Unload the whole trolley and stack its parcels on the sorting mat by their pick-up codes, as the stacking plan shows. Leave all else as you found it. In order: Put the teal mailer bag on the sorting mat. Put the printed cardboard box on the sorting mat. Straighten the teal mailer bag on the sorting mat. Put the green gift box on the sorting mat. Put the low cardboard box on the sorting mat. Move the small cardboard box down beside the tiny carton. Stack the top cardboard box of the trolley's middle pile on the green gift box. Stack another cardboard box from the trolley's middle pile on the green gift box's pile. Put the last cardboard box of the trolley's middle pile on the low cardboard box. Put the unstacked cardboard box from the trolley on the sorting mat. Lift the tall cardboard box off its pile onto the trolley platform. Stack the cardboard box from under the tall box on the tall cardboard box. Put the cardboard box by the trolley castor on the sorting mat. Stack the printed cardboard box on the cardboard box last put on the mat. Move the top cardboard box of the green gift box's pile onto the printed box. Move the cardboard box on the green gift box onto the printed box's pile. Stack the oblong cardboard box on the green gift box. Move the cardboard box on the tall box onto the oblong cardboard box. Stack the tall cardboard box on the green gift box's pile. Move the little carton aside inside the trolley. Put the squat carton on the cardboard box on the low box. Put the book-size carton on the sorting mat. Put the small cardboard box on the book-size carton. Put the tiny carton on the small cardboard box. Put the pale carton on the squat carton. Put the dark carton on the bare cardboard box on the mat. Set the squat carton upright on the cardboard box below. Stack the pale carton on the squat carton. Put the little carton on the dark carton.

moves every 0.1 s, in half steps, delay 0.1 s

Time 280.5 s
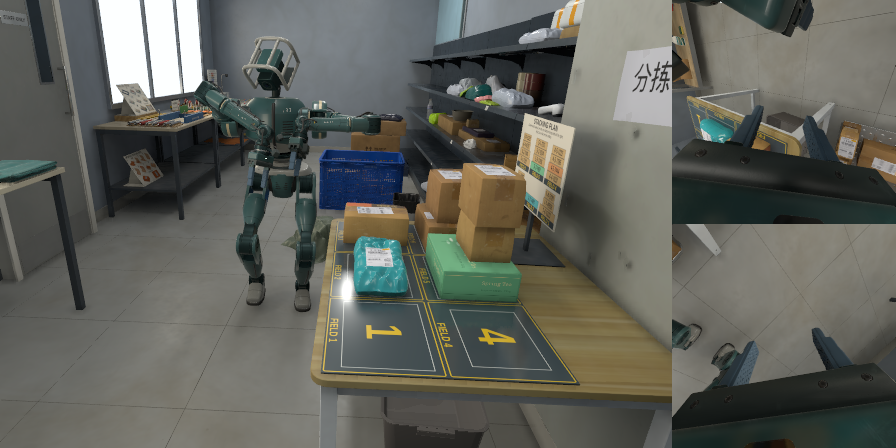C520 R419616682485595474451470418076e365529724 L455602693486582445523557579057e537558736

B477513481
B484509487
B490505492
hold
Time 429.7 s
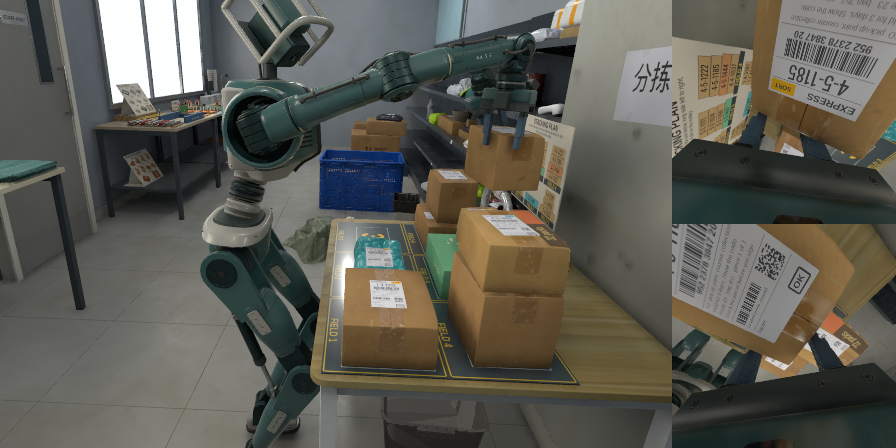C520 R597543509497600497575500433063e529504489 L610543555537593507408537493044e533506600

B500466500
B499468500
B499470500
B500474500
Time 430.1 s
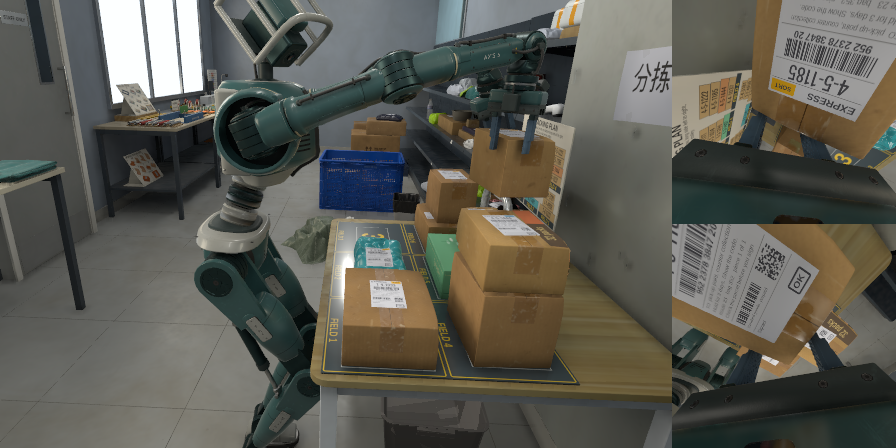C520 R596543492497600497575500433063e528504472 L609543539537593507408537493044e532506583

B500479500
B500485500
B500492500
B500496498
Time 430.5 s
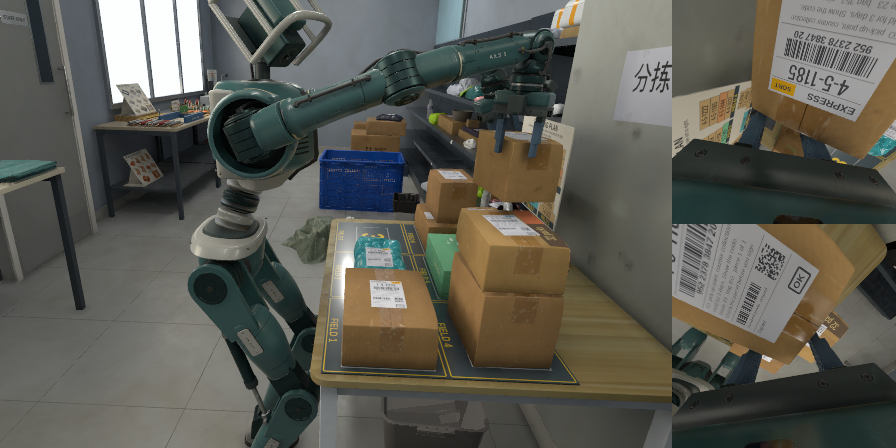C520 R596543485497600497575500433063e527504464 L609543532537593507408537493044e532506575

B498493493
B496485486
B494477479
B492472474
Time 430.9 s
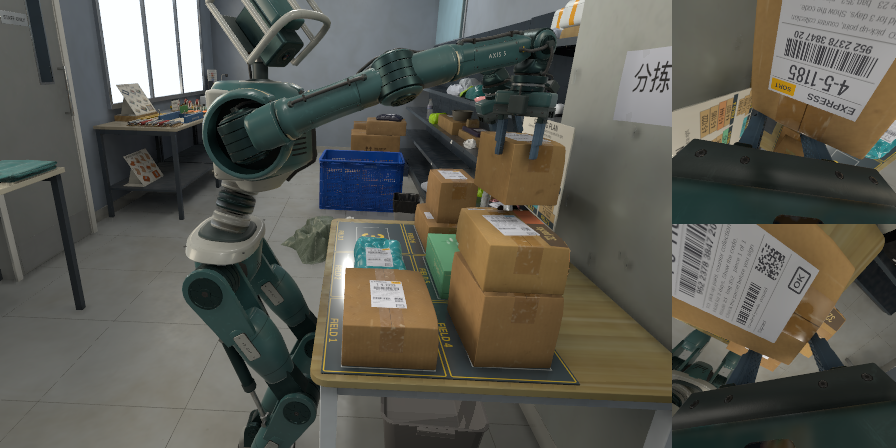C520 R594543477497600497572500431063e525504460 L608543523537593506407537495044e532506571

B492471473
B493473475
L491496482 B494478480
B496485486
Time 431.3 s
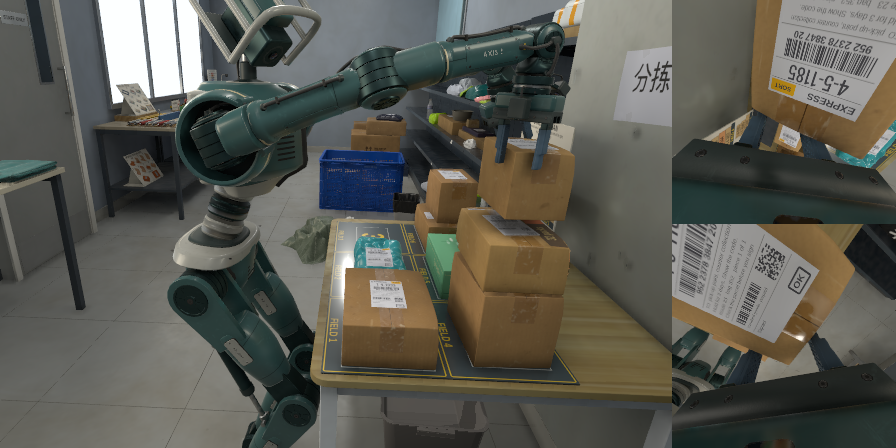C520 R584543451497600497567500425063e514504438 L602543496538593503407537503044e531506548

B498493493
hold
hold
hold
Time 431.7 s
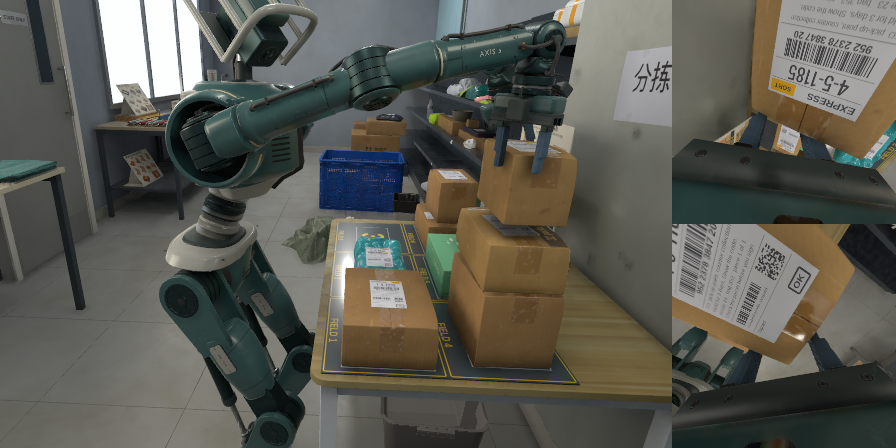C520 R583543448497600497566500425063e512504436 L602543493537593503407537504044e531506546

hold
hold
hold
hold
R498502523 L488502483
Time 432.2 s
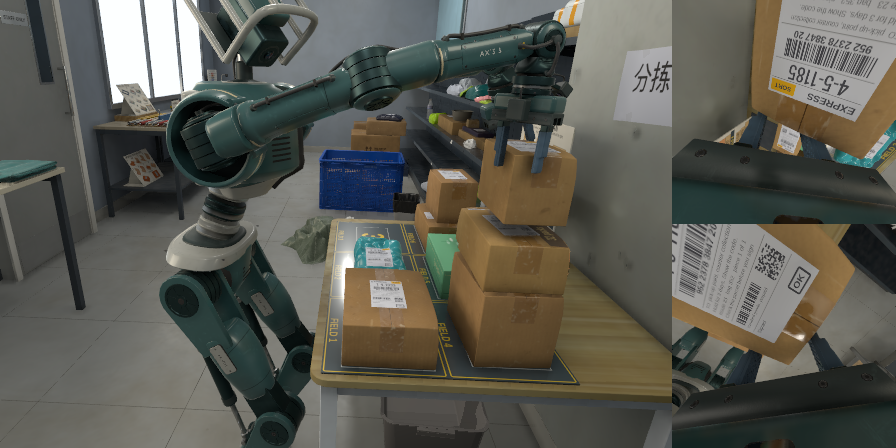C520 R583543448497600497566500425063e512504436 L601543493537593502407537504044e531506546

R497510525 L487510485
R499516526503492499500 L486516487
R499520526 L486518487
R498520523 L488520483
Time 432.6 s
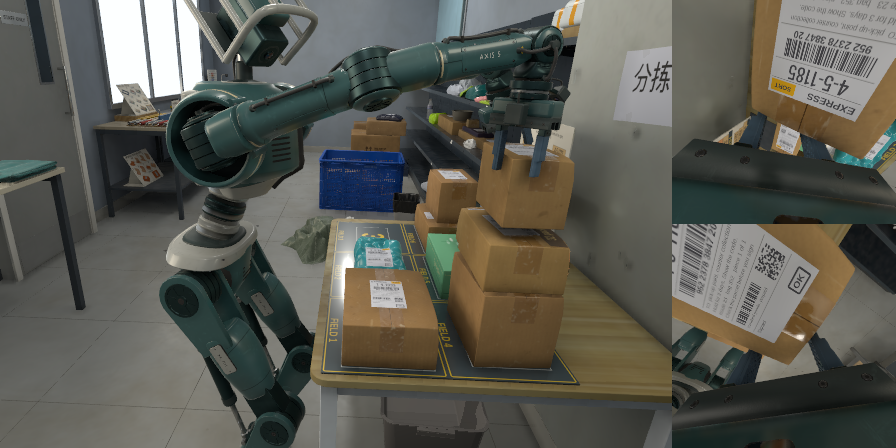C520 R582546449497600497566500425063e512505433 L601546494537593503407537504044e532507549

R499520521 L489520481
R499518521 L489518481
R499514521 L491514482
R501508521 L492508480
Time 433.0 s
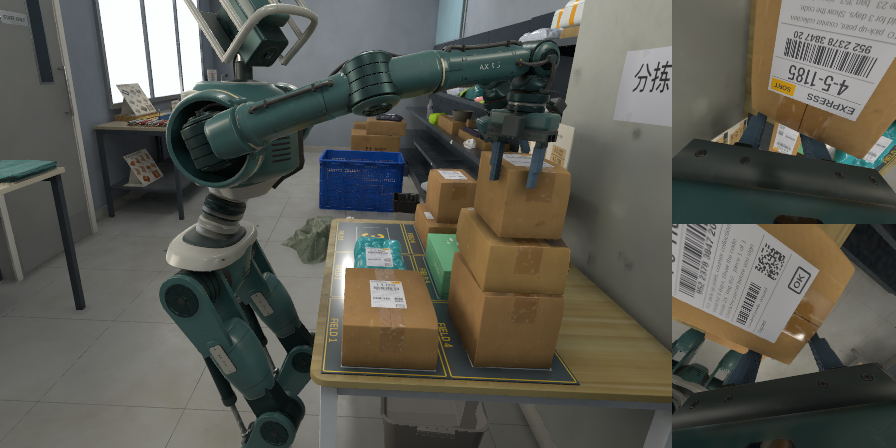C520 R582551449497600497566500425063e512506431 L600551494537593503407537504044e533509551

R501504521 L492504480
hold
hold
hold
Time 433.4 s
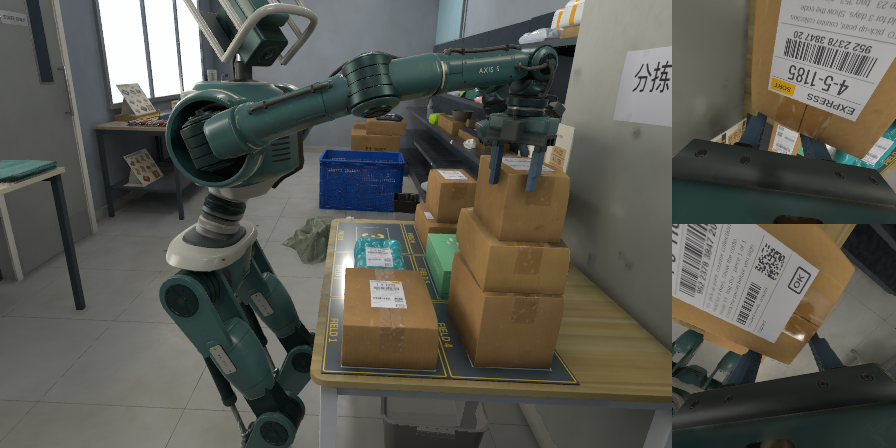C520 R582552450497600497566499425063e512507431 L600552494538593503407538504044e533509551

R495502515503494499510 L491500487
R491502509 L493500492
R488500497 L496500503500500500500
R485502486 L500500513
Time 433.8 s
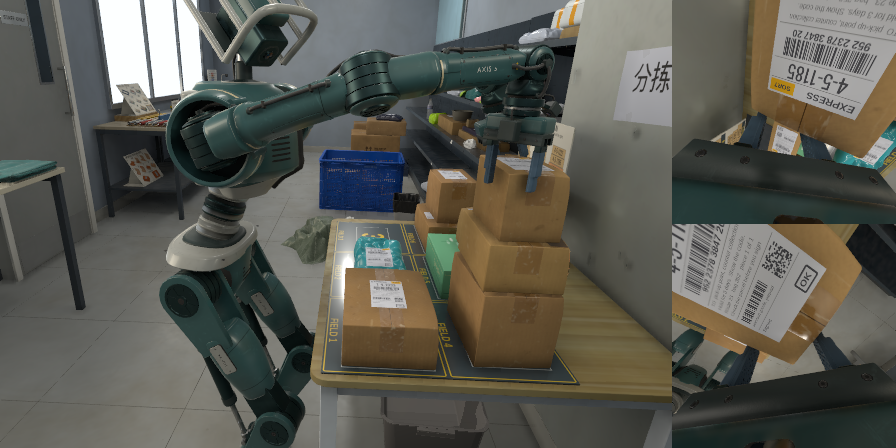C520 R581552450498600498568500426073e510506428 L600553494538593502407538504044e533509552

R484500483 L502498519
R487496485 L504496520
R493484492 L503486512
R497472496 L500472504
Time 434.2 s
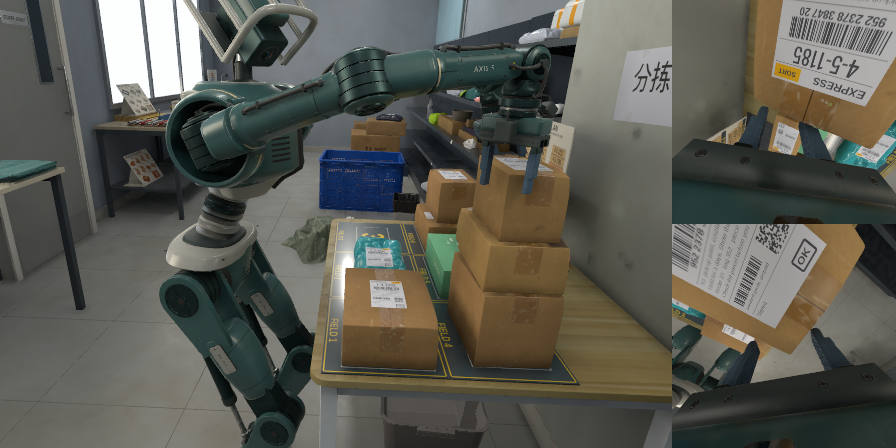C520 R578552447498600498568500427073e509505423 L600552498538593502407538504044e533509555

R497454501e496476518 L497454501
R492444503 L495444502
R478450509500502500500 L484450506500502500500e488470506
R464468514499504502500 L472466508500506500500e491470527
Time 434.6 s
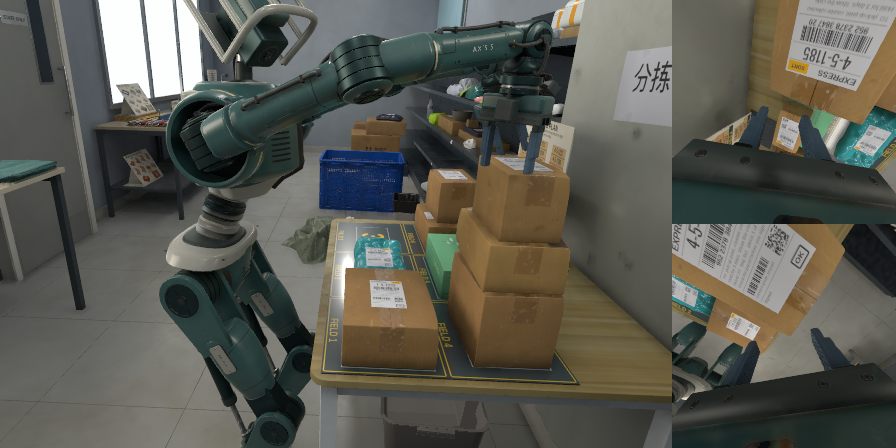C520 R577542447498600498568500427073e507501426 L599542498538593502407538504044e532505554

R449494522499504502500 L459494516500508500500
R434518530500504500500 L448520521499510502500
R429536532500506500500 L442538523499512502500
R432546530500506500500 L444546520500510500500
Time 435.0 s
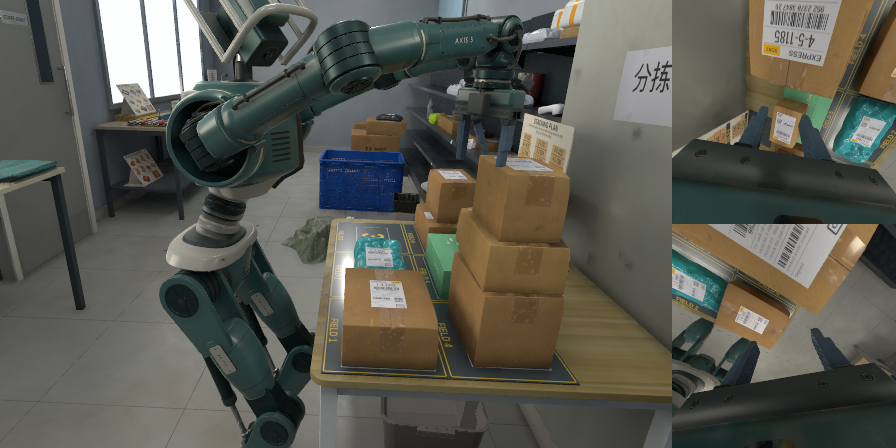C520 R563543454498600497565499424073e500497415 L588544503538593499408538511044e531502568

R447550523502504501500e482502469 L457550515500508500500e499508544
R464550516 L470552512e500510531
R480544508501502503500 L483544507501504503500e503512517
R492534503 L495534502
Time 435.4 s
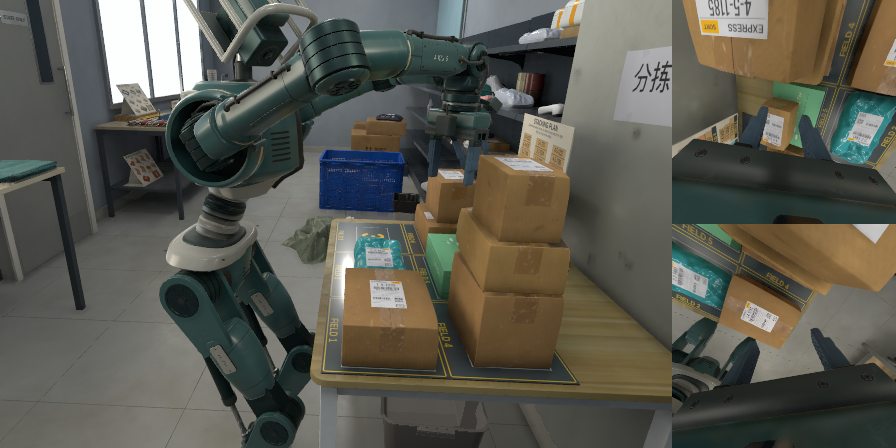C520 R554553457498600498563500423073e497498410 L581554505538593497409538515044e531504576

R498518499 L500518500500500500500
R500506500500500500500 L500506500
hold
hold
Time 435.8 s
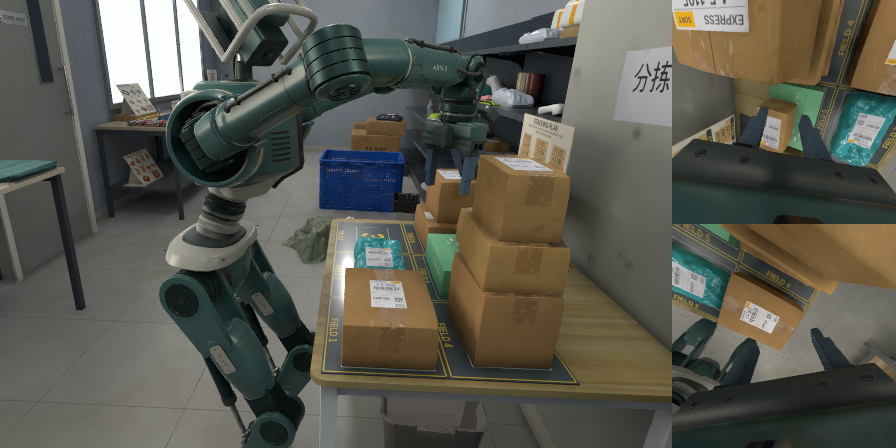C520 R554556458497600498563500423073e498499410 L581556505538593497409538515044e532505576

hold
B500503501
B500508503
L499500502 B501513504
B501518506
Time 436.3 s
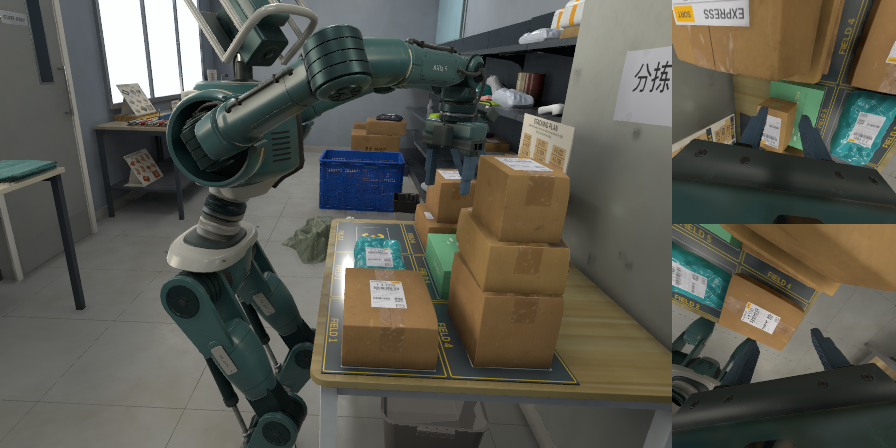C520 R554556459497600498564500423073e498499411 L581556507538593498409538515044e531505578

B501523507
B501527509
B502530510
B502532511
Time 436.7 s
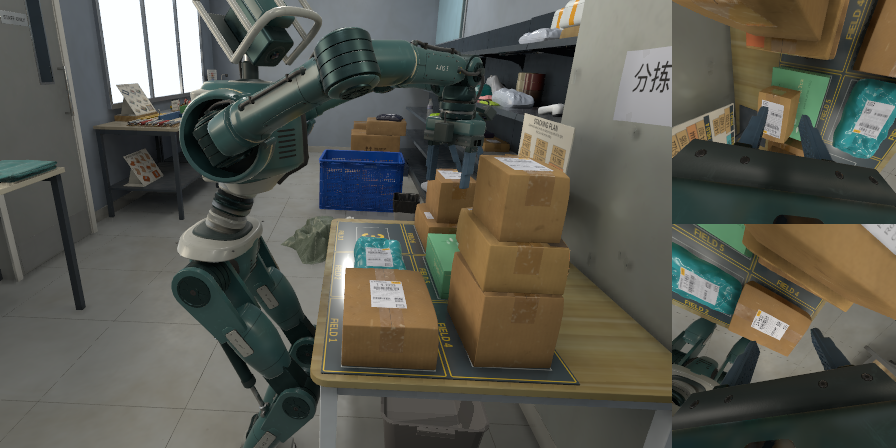C520 R558556473497600498566500425073e504499426 L583556522538593498408538513044e532505593

B501534511
B501536512
B502536512
B502536512
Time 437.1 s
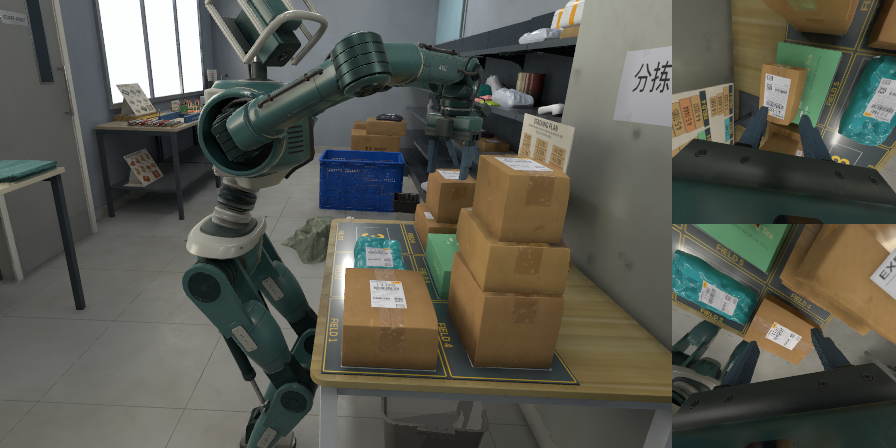C520 R562555493497600498568500427073e510499444 L586556542538593500408538509044e532505612

B501535511
B501532510
B501530510
B502526509
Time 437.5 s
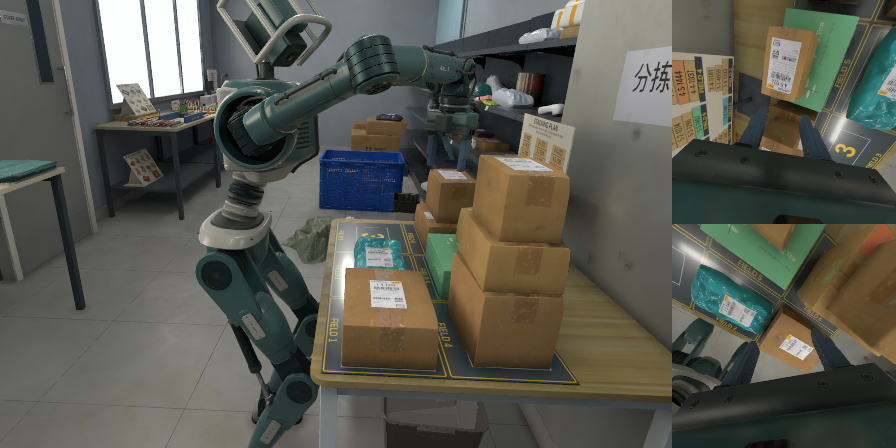C520 R566555512498600498571500429073e515499460 L587556562538593501408538506044e532505629

B501522508
B501518506
B501513504
B501508502
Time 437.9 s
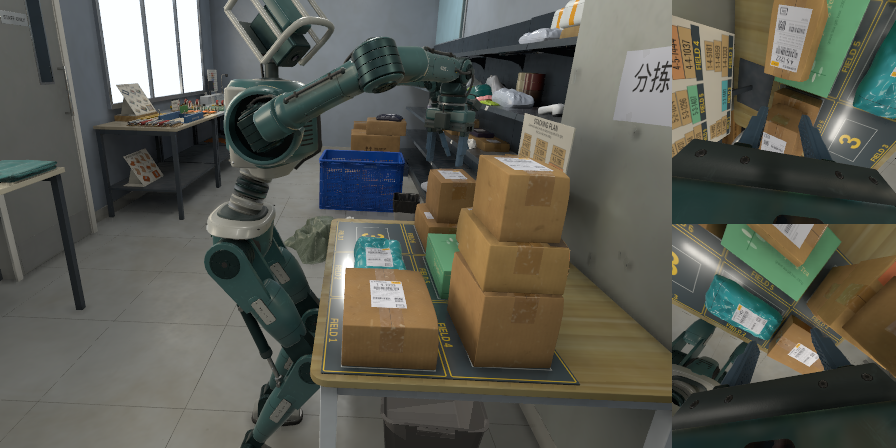C520 R568555523498600498572500431073e518499470 L588556574538593502407538504044e531505639

hold
hold
R507508499500500500494 L507508499
R518520500500502500500 L520520501
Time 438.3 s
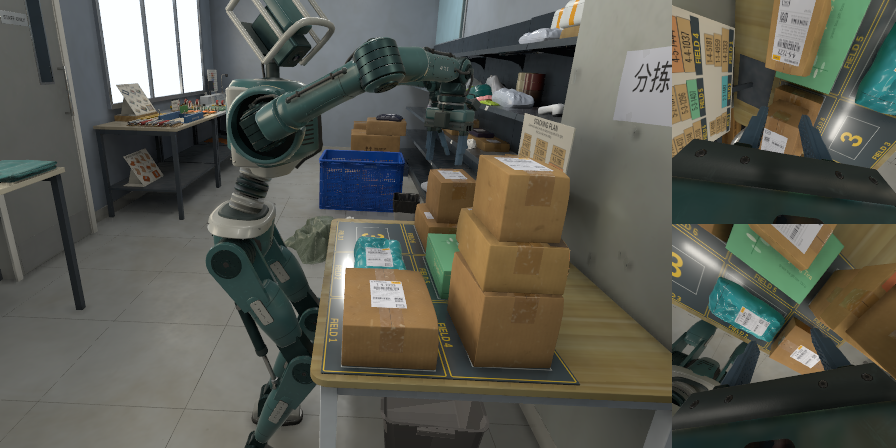C520 R568556525498600498572500431073e518499471 L589556575538593502407538504044e531505639

R531536500 L535536501
R541548498500504500494 L547546500
R548556497500506500500 L555556500
R552560498500504500497 L560560500
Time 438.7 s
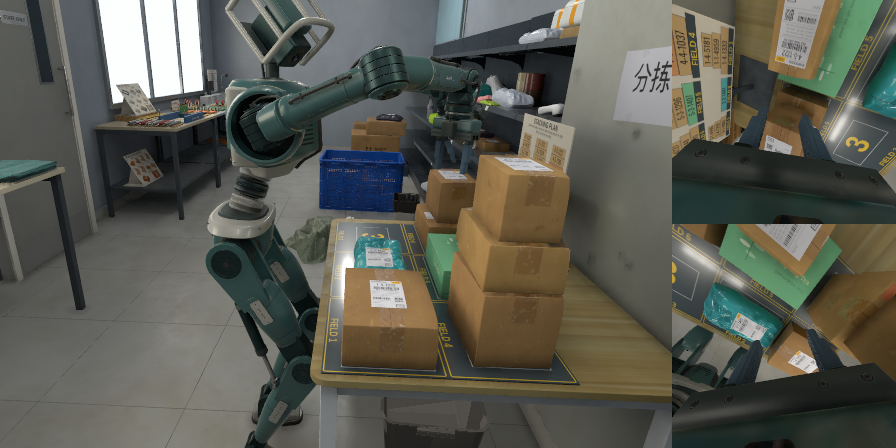C520 R575564524497600498570500429061e523505474 L597565575537593502407537504044e535512635

R553560497501504498500e525532530 L557558501
R546550498501504498500 L548550501
R534536499 L536538499
R522526500500502500500 L525524499
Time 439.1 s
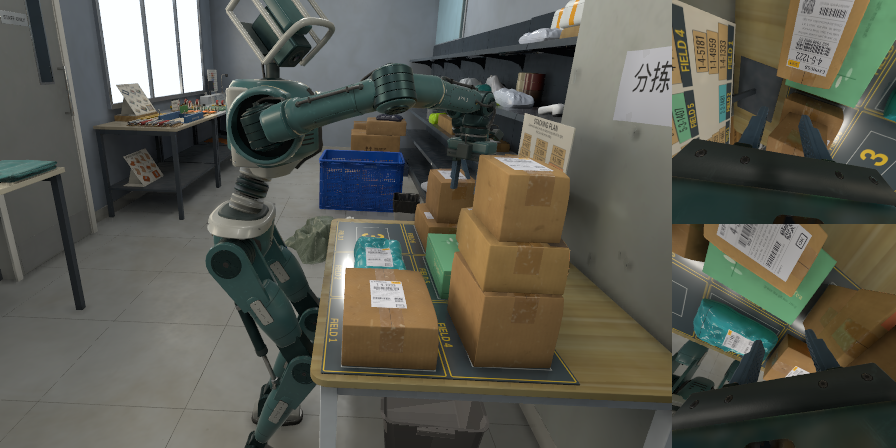C520 R586576524497600498568501427058e528512480 L609577575537593502407537504044e538520629

R512512499 L513512500
hold
hold
hold
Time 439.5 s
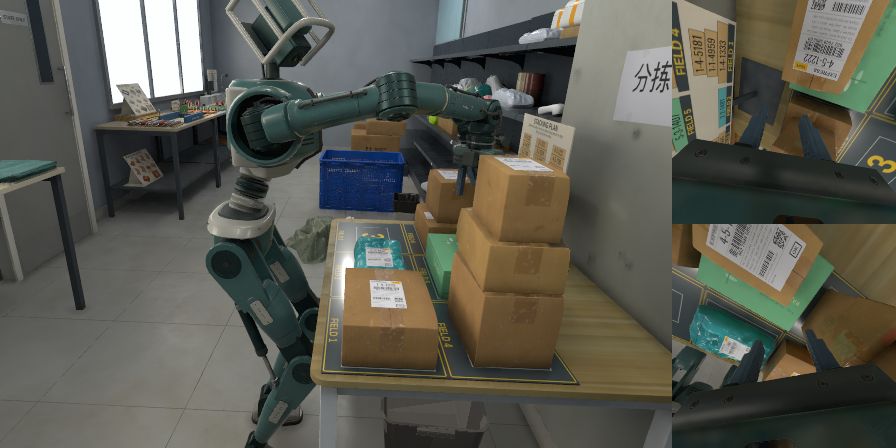C520 R588579523497600498568501427058e529513481 L611579575538593502407537504044e538522627

hold
R504510500 L503510499500498500500e501498494
R509524500500498500500 L504522497
R516542499500496500500 L507540495500496500500
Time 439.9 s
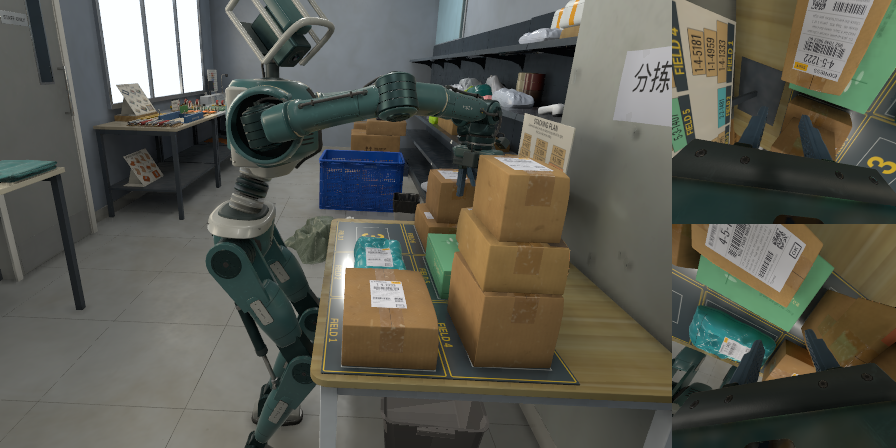C520 R589580523497600498568501427058e529514481 L612580575538593502407538503044e538521627

R523552498498496499500 L510554494500494500500
R523564498500496500500 L508566493500496500500
R519574498501496498500 L505574494500496500500
R512570499e509536513 L504570495
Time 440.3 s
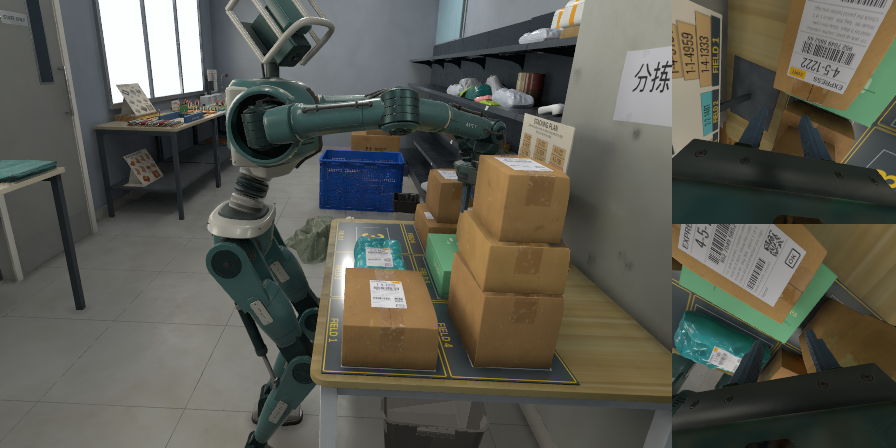C520 R593595523497600498571500429058e532524485 L614595573537593503407537500044e540530622

R505562498500498500500e506528514 L501562498
R502546501 L500546500
R502532501 L501532498
R507514508 L498514490e502504486
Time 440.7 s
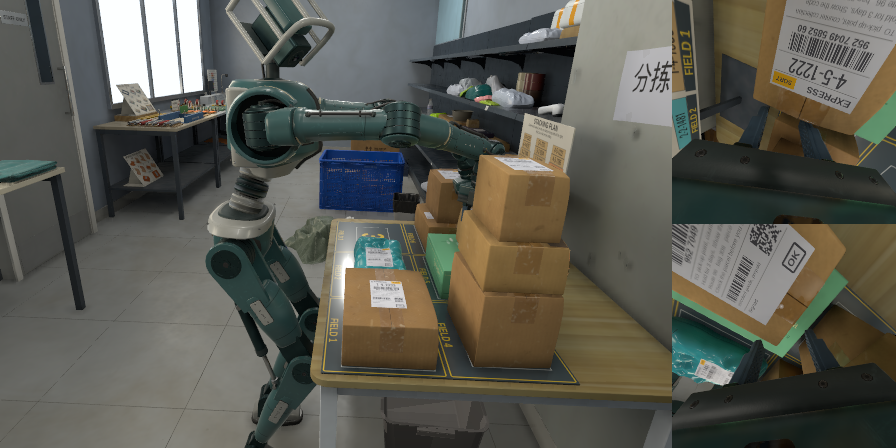C520 R594605523497600498571500430058e533529488 L614606573537593503407537499044e540536620

R512504517 L495504482e502496481
R513500519 L497500479
R513500519 L497500479500500500500
R512500517 L497500479
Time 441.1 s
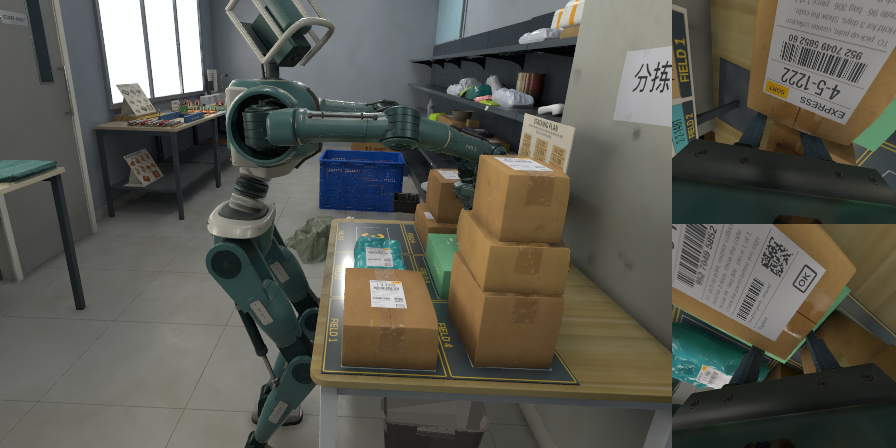C520 R597606526497600497571500430058e534531493 L613606569537593504407537500044e540536617

R510500516 L498500481
hold
R501500516
hold
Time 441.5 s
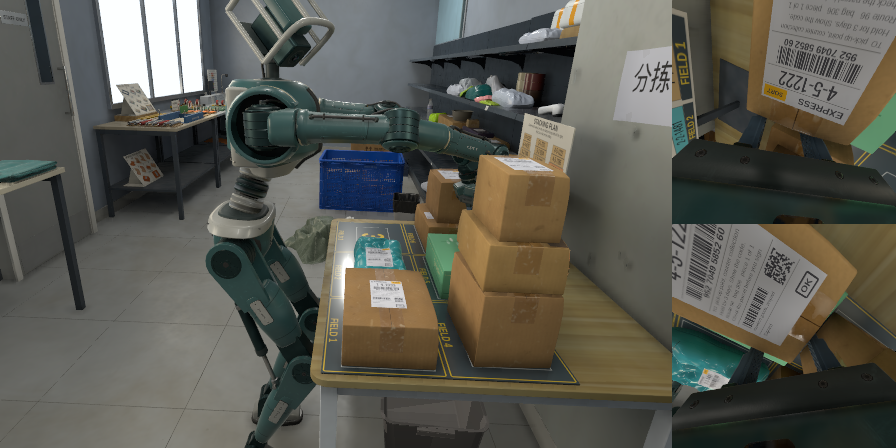C520 R598606526497600497570500428059e534532495 L613606569537593504407538499044e540536615

hold
R498492517503496499495 L494492484
R498484517 L493482483
R494464517 L489464481
R490444517501494498495 L485446480
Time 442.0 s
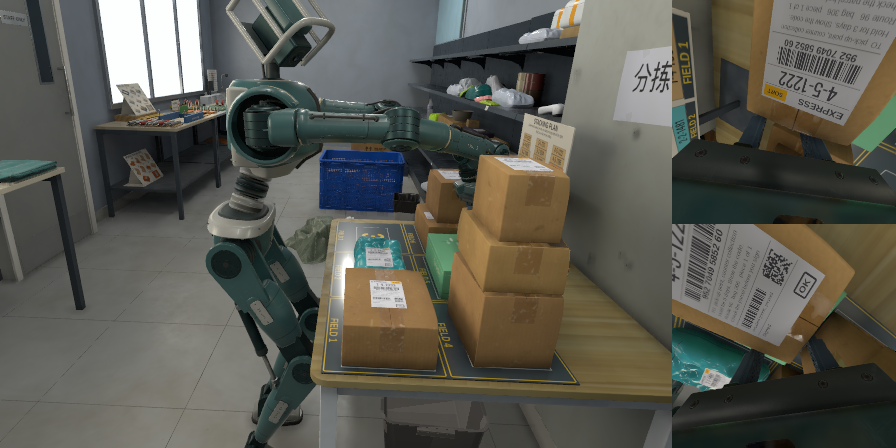C520 R598604527497600497570500428057e534532495 L613604569537593505407537499044e540536616

R481426517 L479428479
R472418517502494501500e491444478 L469416481498500499500
R467410517e485440475 L463408480
R465408517502492501495e482440478 L462408482
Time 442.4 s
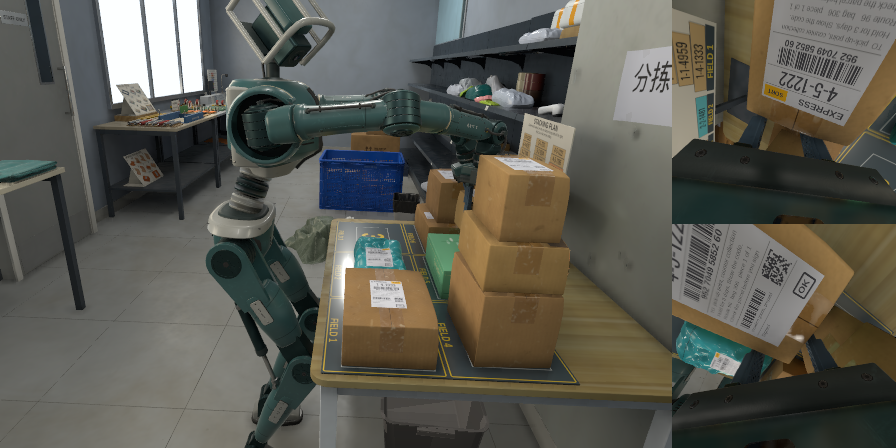C520 R593587526497600496570499428055e532519488 L608587569538593505407538499044e539524622

R464406516e480442477 L462406482e488440512
R464408516503492499500e479446479 L459408483497498501500e488440507
R462410515e479450483 L459408483
R462408515502494501505e479452488 L459406483
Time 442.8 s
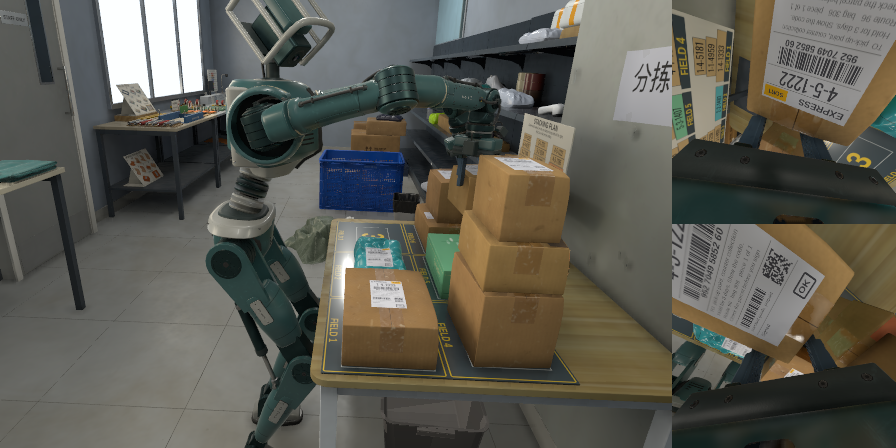C520 R587570526498600497571499430054e528510483 L601570569537593505407537498044e537515626

R464408516502492501500e479454492 L459406483500498500500
R464410514e478456494 L461408484
R466418515e479462499 L464416483498498499500
R468428516e481466502 L468426484
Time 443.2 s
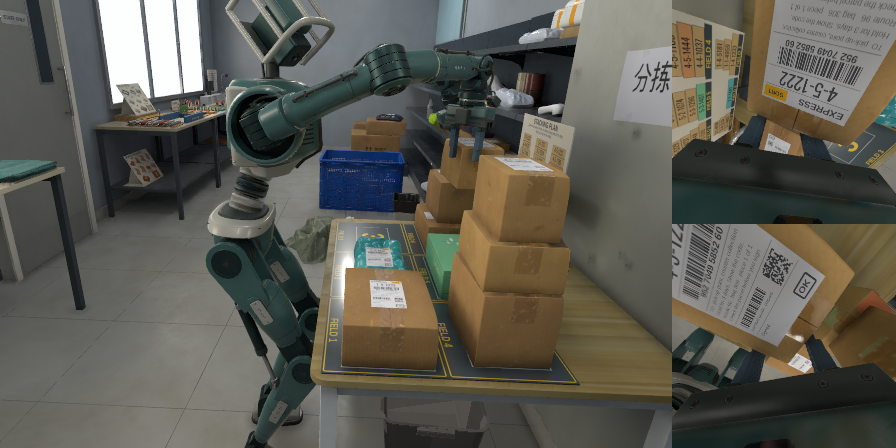C520 R579549525497600497572500430054e522499479 L593550568537593505407537497044e533503629

R474444516 L474442485
R483462516 L483460485498498499500
R490480515 L490478484
hold
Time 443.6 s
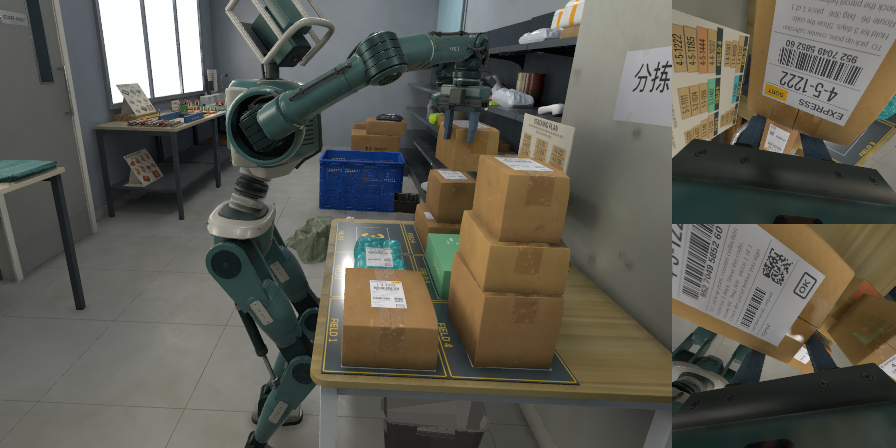C520 R576542525497600497572500430053e520496479 L590542568537593505407538497044e531499630

hold
hold
R497492516 L496492485
R497480516e501482507 L496480485e501482489
R497466516e502464505 L495466487e501466489
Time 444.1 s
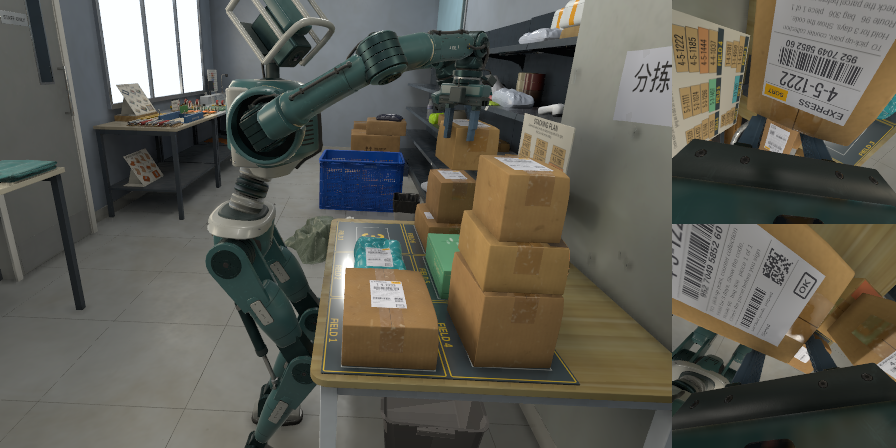C520 R576540525497600497572500430053e520494479 L590540568537593505407537497044e531498629

R495452515e501454507 L494452486e501454489
R495444515e500454509 L494444484e500454487
R497450516e500456509 L496448485e500456487
R497458516e501458507 L496456485e501458489
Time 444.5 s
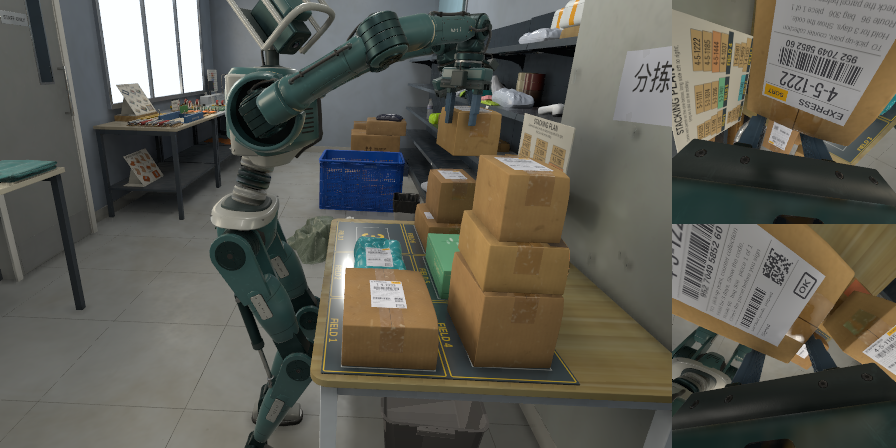C520 R576529525497600497572500430053e520484479 L589529568537593505407538497044e530488629

R497458516e502460505 L495458487e501458489
R497456516e503458508 L495456487e501456489
R497456516e501458507 L495456487e501456489
R497460516e502458505 L496458485e501458489
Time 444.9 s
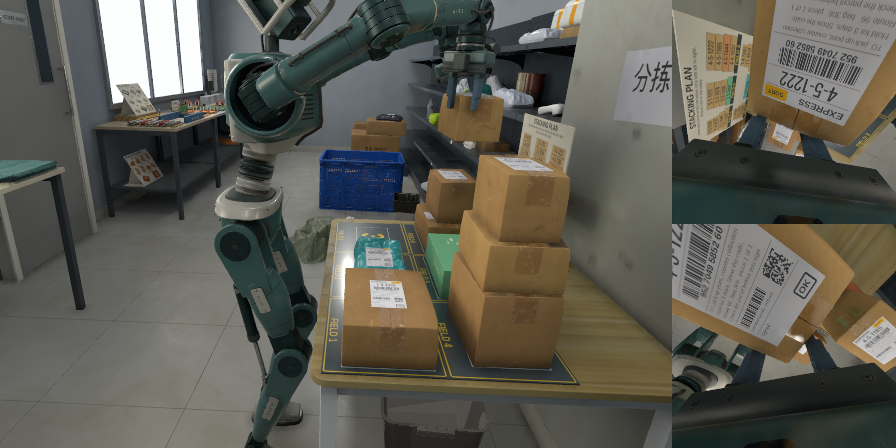C520 R576522525497600497572500430053e520478479 L589522568537593505407537497044e530482629

R497466516e503460504 L496464485e503460490
R497478516e503470504 L496476485e503468490
hold
hold
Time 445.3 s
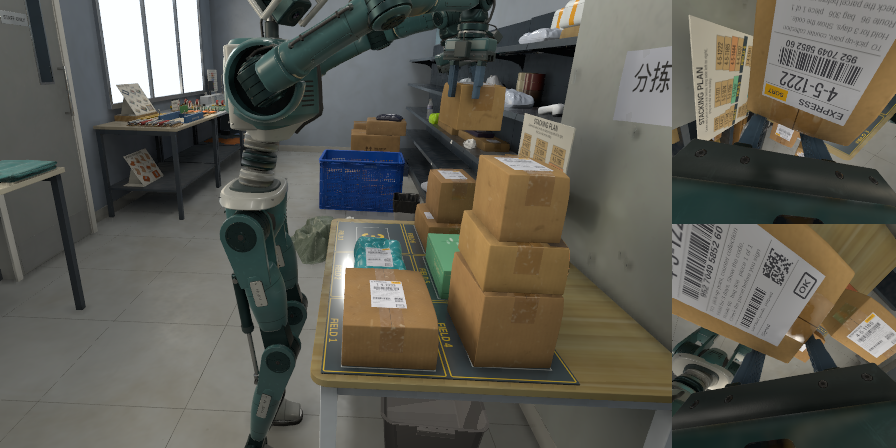C520 R576516525497600497572500430053e520470479 L590516568537593505407538497044e531474630

hold
R497496516501494498500
hold
hold
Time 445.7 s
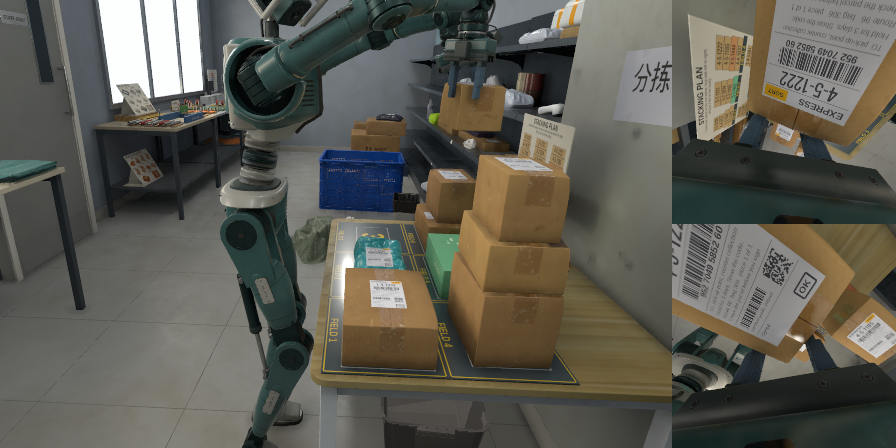C520 R576516525497600497572500430053e520470479 L590516568537593505407538497044e531474630

B500495500
B500487500
R497496512 B500480500
R496496509503494499500 B500475500
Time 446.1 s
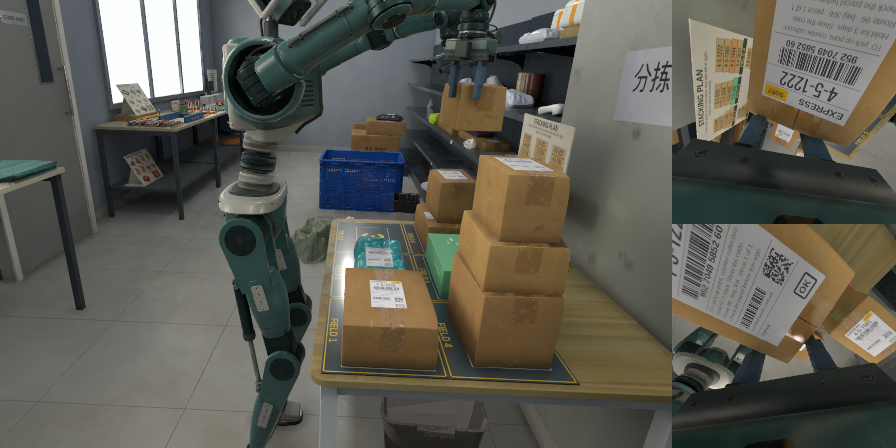C520 R576516523497600497572500431053e520470476 L589516565537593505407538497044e531474627

L495496482 B500470500
B500468500
B500467500
B499467500
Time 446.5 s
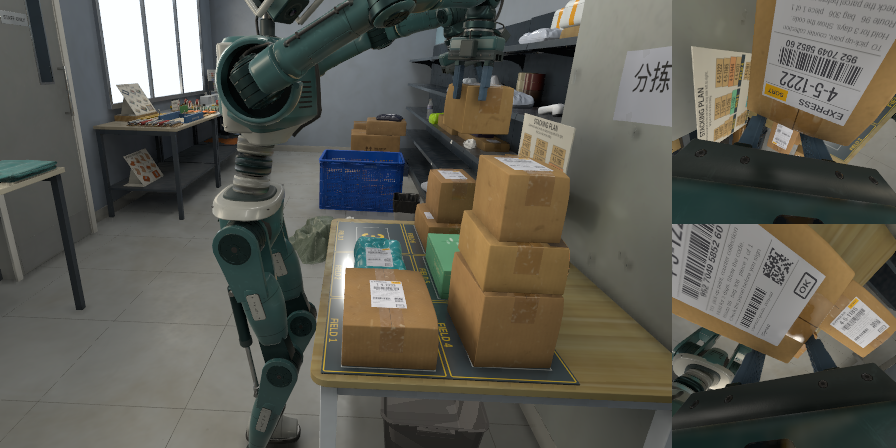C520 R575516509497600497572500431053e519470464 L589516552537593505407538497044e530474615

B499468501
R497496516 B500472501
B500477500
B500483500
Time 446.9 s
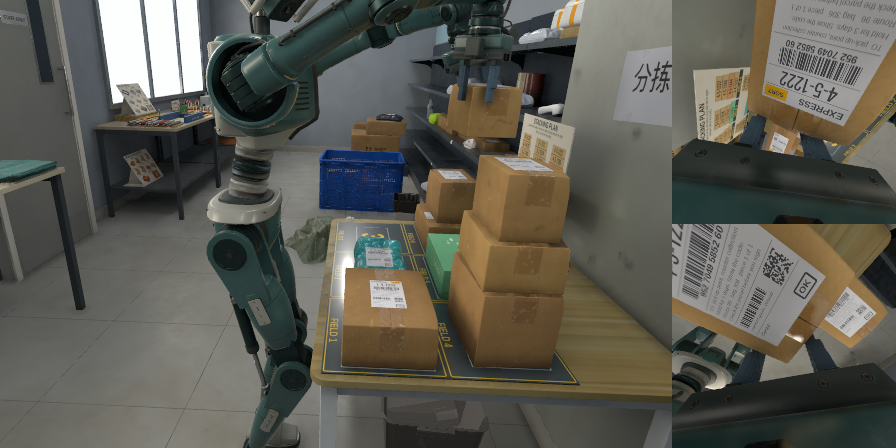C520 R574516494497600497572500431053e518470448 L588516537537593505407538497044e529474599

B500489500
hold
B499495496
B497488489
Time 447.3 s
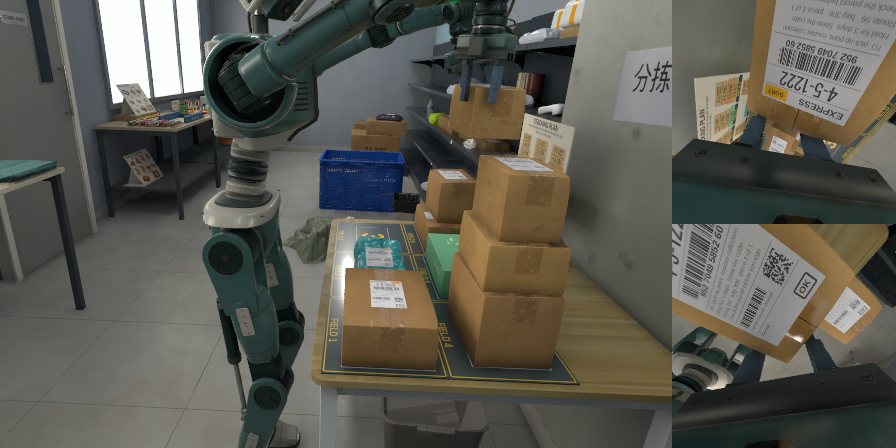C520 R574516491497600497572500431053e518470444 L588516534537593505407537497044e529474595

B494480481
B492474476
B491471474
B492472475
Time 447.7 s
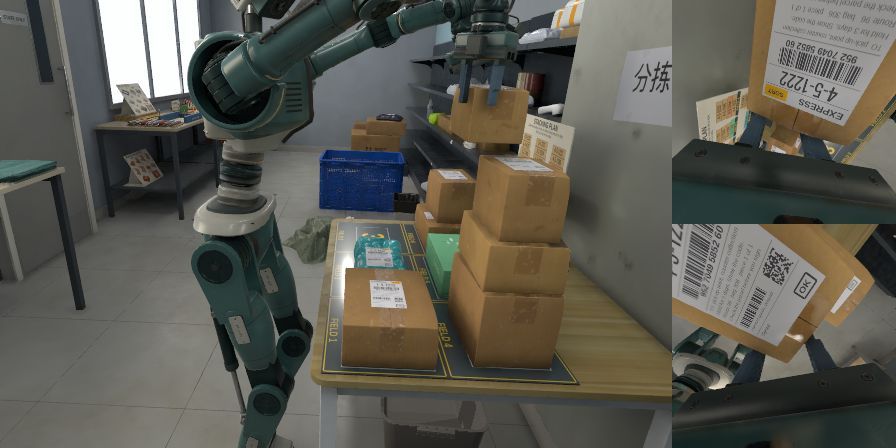C520 R567516471497600497567500426053e508470429 L584516513538593503407538504044e530474579

B493476479
B495482484
B497490491
hold
